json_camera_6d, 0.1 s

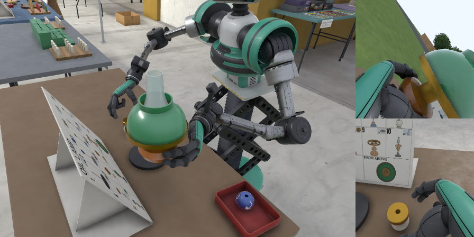R -208 -20 1009, 20 98 1, -91 19 -38, 72, tips 15 3 125, 24 90 126, 7 90 126, -10 41 65, -21 40 59. L -38 61 588, -91 14 -38, -39 -56 74, 80, tips 13 3 125, 23 -91 126, 5 -93 125, -8 -30 78, -22 -42 51. Base. Camera 618, 5 -84 -55
{"right": {"position": [-0.208, -0.020, 1.009], "rotation": [0.370, -0.069, -0.927, -0.906, 0.193, -0.376], "gripper": 0.072, "thumb": [0.015, 0.003, 0.125], "index": [0.024, 0.090, 0.126], "middle": [0.007, 0.090, 0.126], "ring": [-0.010, 0.041, 0.065], "little": [-0.021, 0.040, 0.059]}, "left": {"position": [-0.038, 0.061, 0.588], "rotation": [0.111, -0.820, -0.561, -0.389, -0.556, 0.735], "gripper": 0.080, "thumb": [0.013, 0.003, 0.125], "index": [0.023, -0.091, 0.126], "middle": [0.005, -0.093, 0.125], "ring": [-0.008, -0.030, 0.078], "little": [-0.022, -0.042, 0.051]}, "base": [0.000, 0.000, 0.000]}

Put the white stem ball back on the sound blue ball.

{"right": {"position": [-0.210, -0.022, 1.013], "rotation": [0.367, -0.070, -0.928, -0.908, 0.192, -0.373], "gripper": 0.072, "thumb": [0.015, 0.004, 0.125], "index": [0.024, 0.090, 0.126], "middle": [0.007, 0.090, 0.126], "ring": [-0.010, 0.040, 0.066], "little": [-0.022, 0.039, 0.059]}, "left": {"position": [-0.037, 0.059, 0.588], "rotation": [0.114, -0.820, -0.560, -0.389, -0.556, 0.735], "gripper": 0.065, "thumb": [0.019, -0.044, 0.122], "index": [0.022, -0.069, 0.125], "middle": [0.006, -0.070, 0.122], "ring": [-0.009, -0.031, 0.080], "little": [-0.022, -0.042, 0.050]}, "base": [0.000, 0.000, 0.000]}
